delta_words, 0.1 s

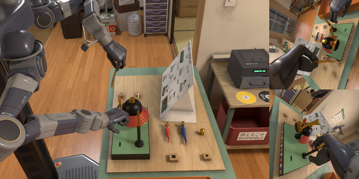R -84 784 717, 31 94 12, 56 -28 78, 32, tips 15 23 124, 24 70 125, 6 70 125, -10 41 66, -21 39 60. L -102 657 980, 2 95 30, -83 -15 53, 0, tips 15 -37 125, 24 -51 126, 6 -51 126, -10 -41 60, -21 -40 55. Base. Camera 975, -2 63 78, 100 3 0

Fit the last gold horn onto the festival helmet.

R right 0 open 1t500500500i500500500m500500500r500500499l500500500 L right 4 down 2 near 13 tipnear 1 ccw 9 tipright 2 open 1t501492497i499504499m499504498r500500500l501500501 B500500500
